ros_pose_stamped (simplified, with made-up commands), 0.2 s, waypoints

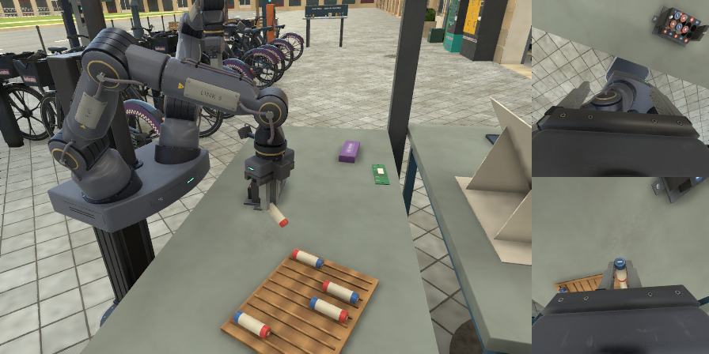R 568 -107 122, -6 1 -100, 26 96 0, 19. L 201 241 323, 0 0 -100, 48 -88 0, 110. Base. Camera 895 -699 529, -44 78 -45, 88 47 -4
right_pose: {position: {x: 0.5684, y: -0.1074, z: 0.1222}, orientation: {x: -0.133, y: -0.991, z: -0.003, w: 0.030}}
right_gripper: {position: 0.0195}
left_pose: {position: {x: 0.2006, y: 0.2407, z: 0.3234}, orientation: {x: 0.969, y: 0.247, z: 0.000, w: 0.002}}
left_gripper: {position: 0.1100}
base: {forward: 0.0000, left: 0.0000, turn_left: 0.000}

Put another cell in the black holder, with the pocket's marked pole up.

right_pose: {position: {x: 0.5412, y: -0.0544, z: 0.1416}, orientation: {x: -0.162, y: -0.975, z: -0.027, w: 0.152}}
right_gripper: {position: 0.0005}
left_pose: {position: {x: 0.2004, y: 0.2409, z: 0.3234}, orientation: {x: 0.969, y: 0.247, z: 0.000, w: 0.002}}
